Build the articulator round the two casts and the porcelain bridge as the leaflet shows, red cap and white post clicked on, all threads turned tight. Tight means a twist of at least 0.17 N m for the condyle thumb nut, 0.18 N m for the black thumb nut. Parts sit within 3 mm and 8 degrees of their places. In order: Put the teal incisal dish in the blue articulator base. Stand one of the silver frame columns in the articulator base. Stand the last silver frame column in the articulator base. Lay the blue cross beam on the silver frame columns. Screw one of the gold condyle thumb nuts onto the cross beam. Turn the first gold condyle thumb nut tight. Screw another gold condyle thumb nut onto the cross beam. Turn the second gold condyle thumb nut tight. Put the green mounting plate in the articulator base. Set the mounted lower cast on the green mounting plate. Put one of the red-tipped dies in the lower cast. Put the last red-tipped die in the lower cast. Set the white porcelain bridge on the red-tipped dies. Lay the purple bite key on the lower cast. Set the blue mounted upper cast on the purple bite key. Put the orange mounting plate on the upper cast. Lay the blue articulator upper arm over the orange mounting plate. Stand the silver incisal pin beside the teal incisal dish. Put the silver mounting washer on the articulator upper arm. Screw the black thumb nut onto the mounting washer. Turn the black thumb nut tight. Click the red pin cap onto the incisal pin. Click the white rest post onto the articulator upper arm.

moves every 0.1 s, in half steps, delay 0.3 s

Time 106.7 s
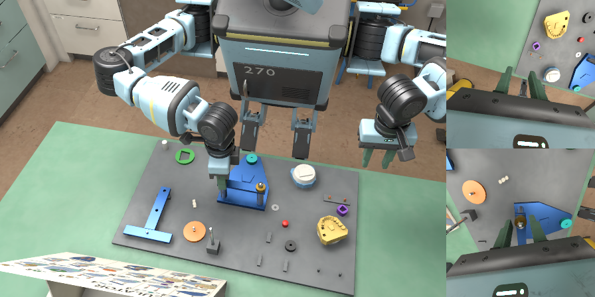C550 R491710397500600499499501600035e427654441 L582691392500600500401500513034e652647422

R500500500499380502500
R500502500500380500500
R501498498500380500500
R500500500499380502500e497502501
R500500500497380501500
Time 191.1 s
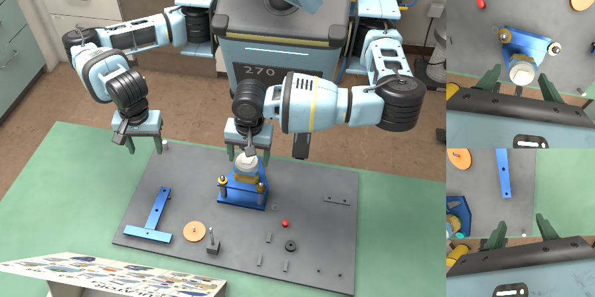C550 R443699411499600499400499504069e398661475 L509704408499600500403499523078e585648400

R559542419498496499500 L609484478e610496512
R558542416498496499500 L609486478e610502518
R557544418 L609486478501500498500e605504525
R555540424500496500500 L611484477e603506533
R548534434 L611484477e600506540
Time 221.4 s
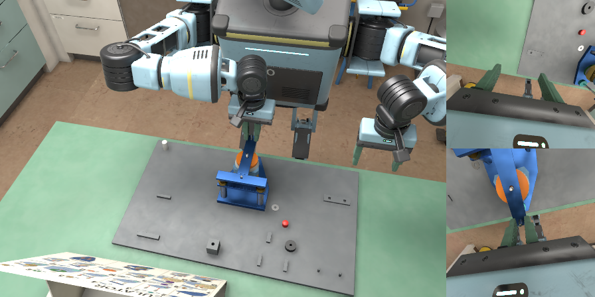C550 R510703426500600498403500524016e434648438 L581691392500600501402500522078e652651420

R475472500 L414556492498420499500e433500454
R449476500500496500500 L410560493498416499500e427504454
R422484501500494500500e434500545 L410560491500416500500e426510458
R400492502502494501500 L412560491499416502500e420512462
R390490501499494502500 L410556491497416501500
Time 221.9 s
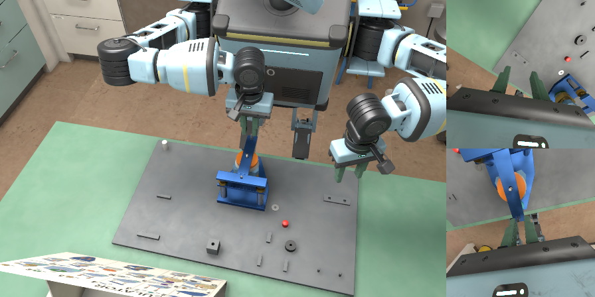C550 R508697426500600498403500524016e432645440 L565702390500600501405501470037e639652410

R385496503500494500500 L413562494500418500500
R385494503500492500500 L424558493500428500500
R386494501500492500500 L443546493497444501500
R387494502501494503500 L465532497497464501500
R387494502501494503500 L484518499499482502500
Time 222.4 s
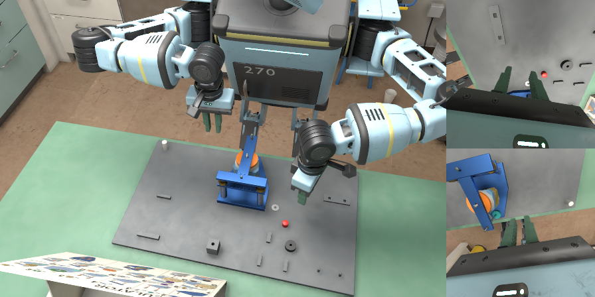C550 R482694427500600498402500518016e411648457 L541719388500600501453501412037e617655400

R385492503499492502500e461512584
R389494503500492500500 L498502499
R398494501500494500500
R413496500501496503500
R441496501499496502500
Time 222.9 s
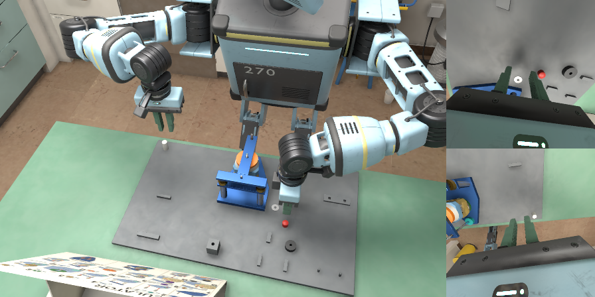C550 R451692427500600498401500511016e396654480 L532726387499600501482500402037e608660398

R468498502
R487500500
hold
hold
hold
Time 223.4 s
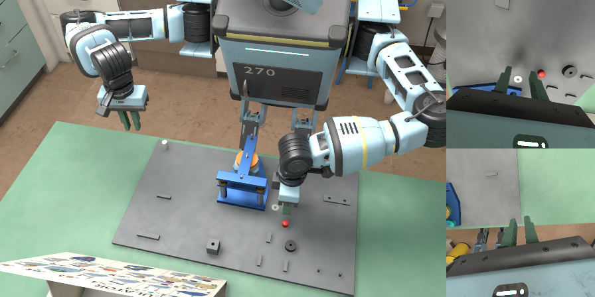C550 R432691428500600498400500507016e392657492 L532726387499600500481500402037e608660398

L498500499
L496502501
L491504501
L491504501
L491504501499500497500
L491504501
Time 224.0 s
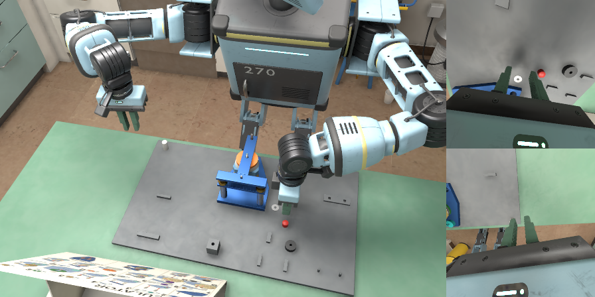C550 R431691428499600498400500507016e392657492 L532726387499600500481500402037e608660398

L491504501
L491504501
L491506501
L491506501
L491506501
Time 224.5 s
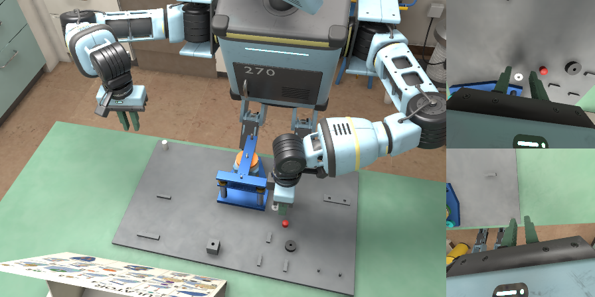C550 R431691428499600498400500507016e392657492 L529728388500600500481500402037e605660398

L491504501
L494506500
L496506501
L496508501
L497506501
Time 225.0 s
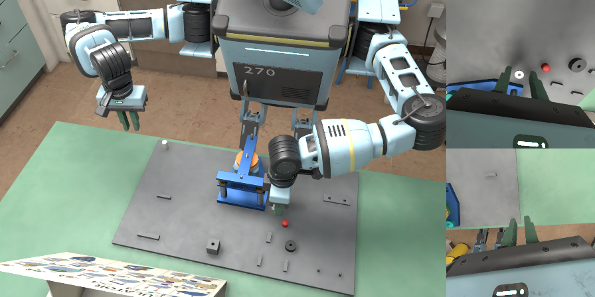C550 R431691428499600498400500507016e392657492 L527729388500600500481500402037e602661397

L500506500
L500504500
L500504500
L500506500
L500506500
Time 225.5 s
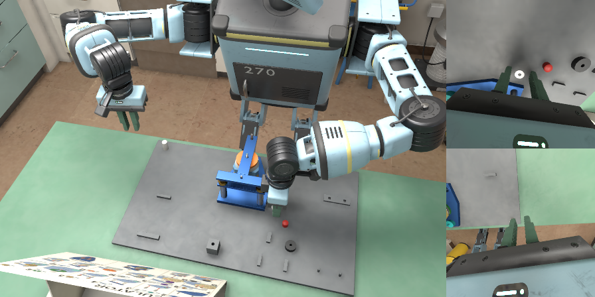C550 R431691428499600498400500507016e392657492 L526731388500600500481500402037e601662397

L500500500
hold
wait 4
L500500500500500500476
hold
hold
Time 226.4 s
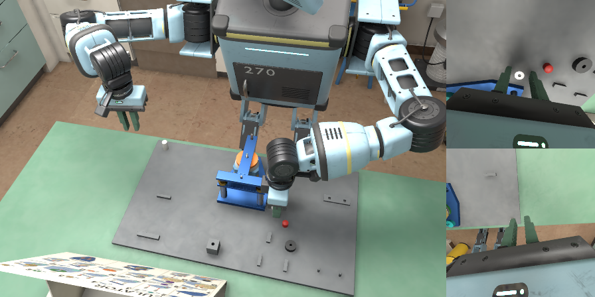C550 R431691428499600498400500507016e392657492 L526731388500600500481500402037e601663397

hold
hold
L500500500500498500495
hold
L500500500500500500500
hold
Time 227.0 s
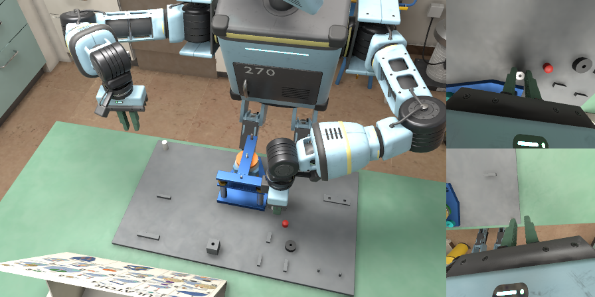C550 R431691428499600498400500507016e392657492 L526731388500600500482500402018e601663397

hold
L503494499
L509486499
L511470499
L509452499
L504434499
L501422503
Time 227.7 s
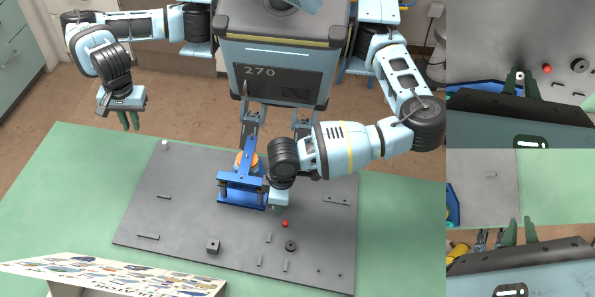C550 R431691428499600498400500507016e392657492 L527730388500600500482500402018e602662397

L496416505
L491412508
L481420519
L468436533e470458507
L456460548
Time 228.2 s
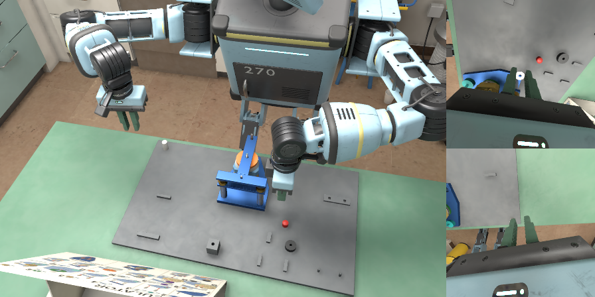C550 R431691428499600498400500507016e392657492 L528712388500600500482500402018e604653398

L443480563
L439494568
L441500567
L455502552501500503500
L469504534
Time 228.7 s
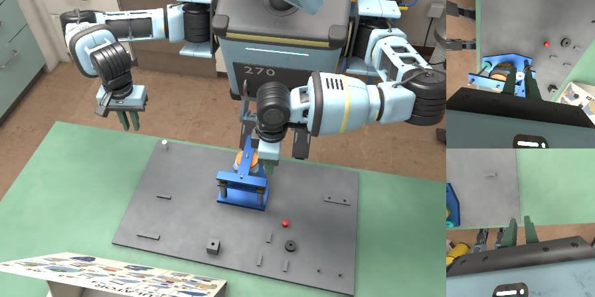C550 R431691428499600498400499507016e392657492 L518698399501600500482500402018e595644400

L483504518
hold
hold
hold
hold
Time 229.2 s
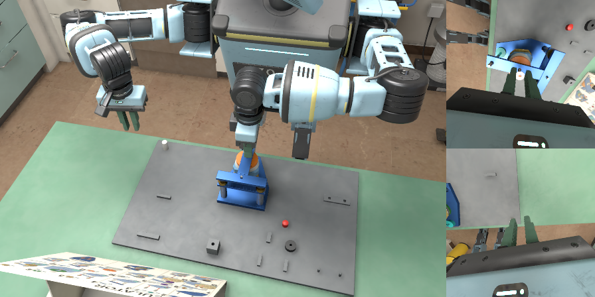C550 R431691428499600498400499507016e392657492 L508698411500600500482500402018e585643401

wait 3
L502504501498502499500
L503508503
L503510503
L502510501
L500510500
L500508500
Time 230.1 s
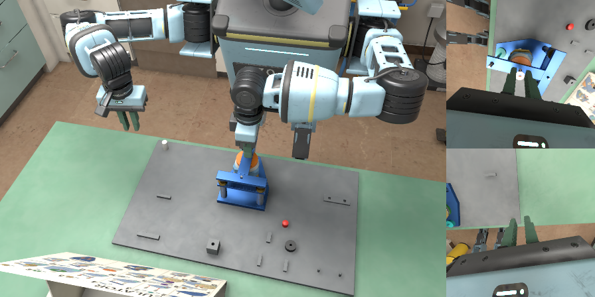C550 R431691428499600498400500507016e392657492 L508699411500600499481499402018e585644401

L500506500
L500506500
L500508500
L500510500
L500510500
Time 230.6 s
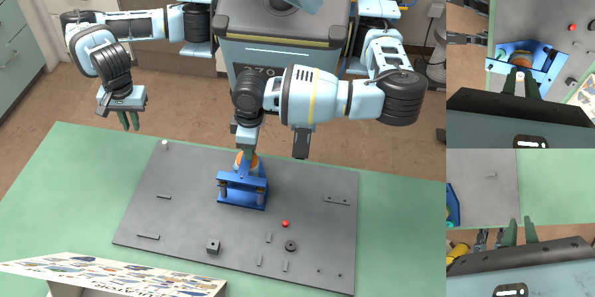C550 R431691428499600498400500507016e392657492 L508701411500600500481500402018e585645400

L500508500
L500506500
hold
hold
R511504498498492493500 L500502500500500500512
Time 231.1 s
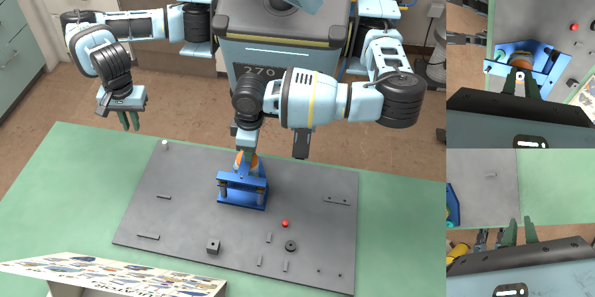C550 R431691428499600498400500507016e392657492 L508704411500600500481500402018e585646400

R525508494494484485540 L500500500
R544516489490470473540 L500496500
R561522487485456463540 L500490500
R577526484477448456537 L500480500
R584526482469446454500 L501472498498498499500
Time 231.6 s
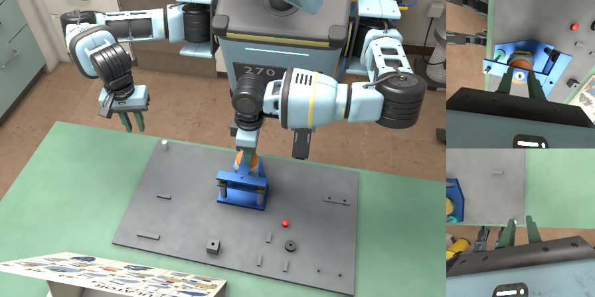C550 R435692427507600496400507498030e392658492 L508704411500600500481500402030e585646400

R586524483463446454500 L504468489500494500500
R586524483457448452500 L510472478500488500516
R584524482450450454500 L522482455500476500500e525484500
R582522481447456457500e499528508 L531492434500464500500
R584520482443460457500 L540500419500454500500
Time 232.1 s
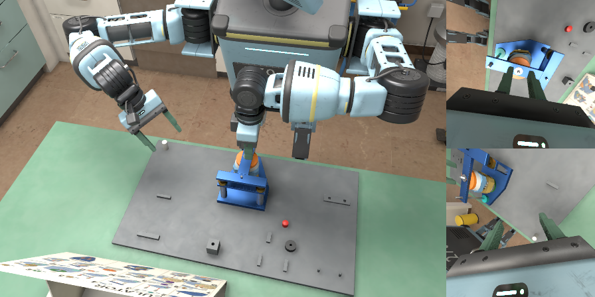C550 R456699422550586486423536447075e391664496 L509697410500600499484499401030e585644401

R582518481440464459500 L543504409500450500500
R575522485441472461500 L546514408500448500500
R564518486444478466500 L543518409500448500500
R547512491458486475500 L538534418500452500500
R532508494474492483500 L536550424500458500500
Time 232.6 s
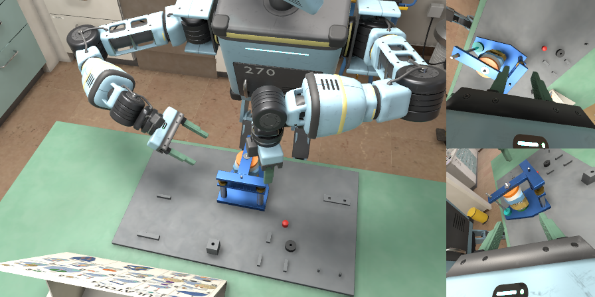C550 R479704418584549478465520409075e391674496 L518696390500600500522500403046e594642400

R514504496488498492500 L533566435500464500500
L528578442498468499500
L525578451498472499500
L523572457498476499500
L515552467500482500500
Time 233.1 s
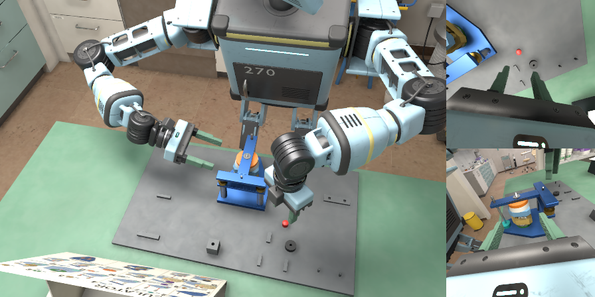C550 R488707416593528476475499403075e394685493 L528709369500600501559501419046e600649399

L510532478500488500500
L503514491
L501504498
hold
hold
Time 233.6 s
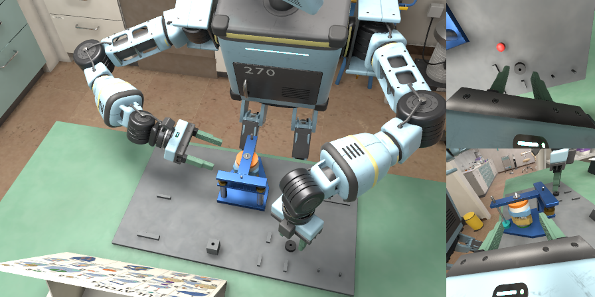C550 R488707416593528476475499403075e394685493 L532723360500600500572500431046e599658397

hold
L498508499
L498518499500498500500
L497528501
L498530499
L498524499499500502500
L498516499
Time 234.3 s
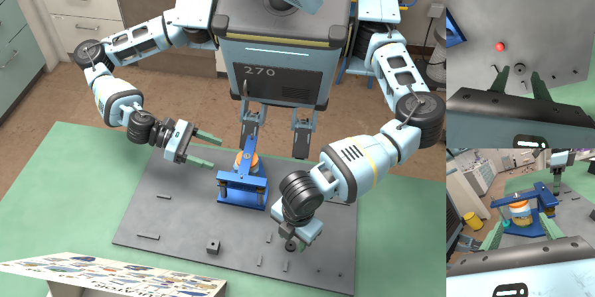C550 R488707416593528476475499403075e394685493 L532725360500600500573500431046e599660397

hold
hold
L500500500500500500460
L500500500500500500460
L500500500500500500460
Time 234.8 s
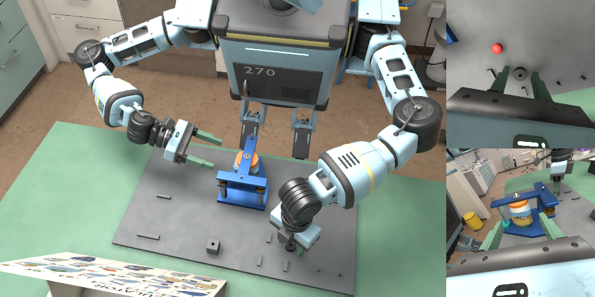C550 R488707416593528476475499403075e394685493 L532731360499600500573501431046e599663397

L500500500500500500472
hold
hold
R509502499500498500500 L500492500
R520506498 L499482502
R535510495500498500500 L497466508500494500500
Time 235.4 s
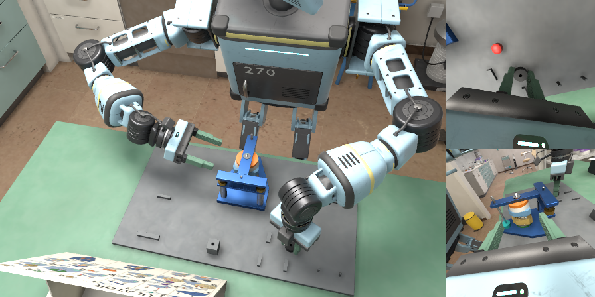C550 R488707416593528476475499403075e394685493 L532731360499600500573501431027e599663397

R547514493500496500500 L492452516500488500500
R554516489e515512455 L484436528500478500500e501456504
R553516486 L477428543500468500500
R553514488 L473420554500460500500
R547514491 L471420562500456500500
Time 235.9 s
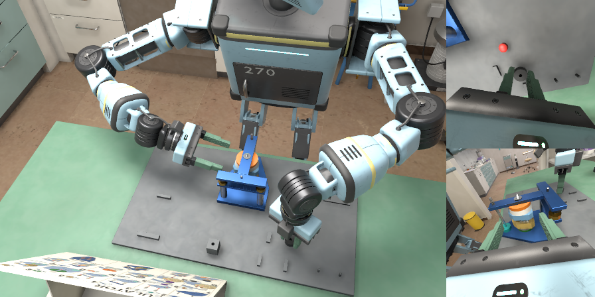C550 R495709415594528478477499403075e396687488 L531724362499600500576501435027e599659397

R534510493 L467426567501452498500
R520508496500500500483 L464440570503448499500
R510504497 L458454581502440501500
L455472588502434501500
L451482593500430500500e465460516
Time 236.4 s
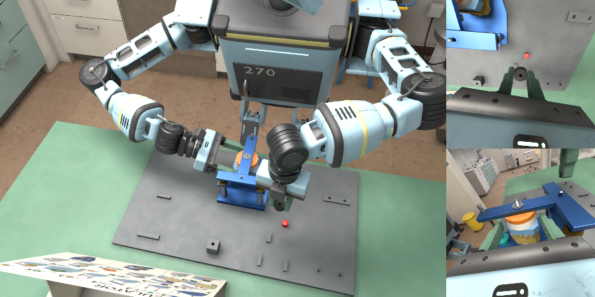C550 R508712412594528478478499403075e400690477 L524704376500600499594500466027e598645400

L452488591500430500500e458456519
R499500502500500500493 L459496583500438500500e458466517
L466502569502448501500
L476508545502466501500
L487508525502480501500
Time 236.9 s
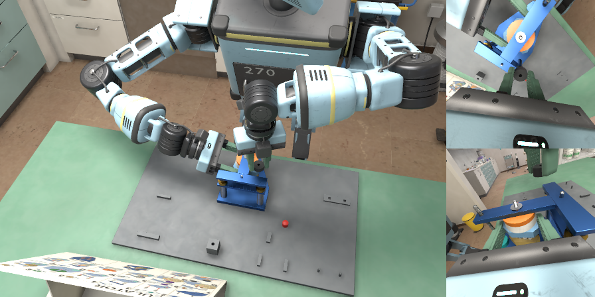C550 R509713411594527478478499403064e401691476 L512696400500600499597500526027e589635403

L494506511
hold
hold
hold
hold
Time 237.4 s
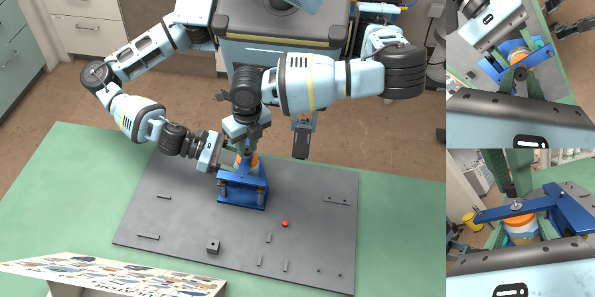C550 R509713412594527478478499403064e401691476 L507698411500600500585500552027e583632405

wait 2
L501500503497498501500
L503504505
L502506507498500499500
L500508506498500499500
L499510504
L499510502
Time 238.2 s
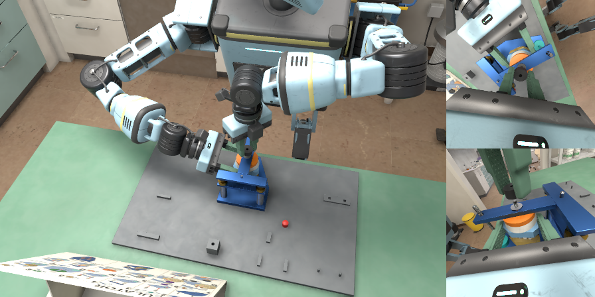C550 R509713412594527478478499403064e401691476 L507698411499600499585501552027e583631405

L502508501
L502506501
L500506500
L500508500
L500508500
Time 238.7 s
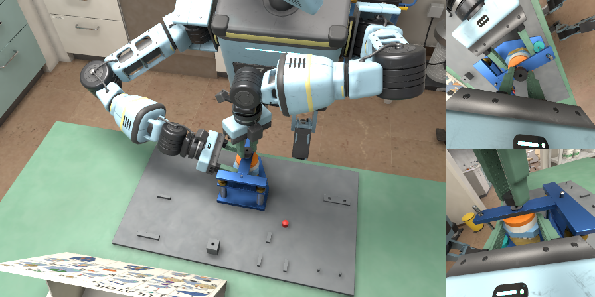C550 R509713412594527478478499403064e401691476 L507700412500600498585501552027e583632405

L500508500
L500506500
R500500500 L500500500
hold
hold
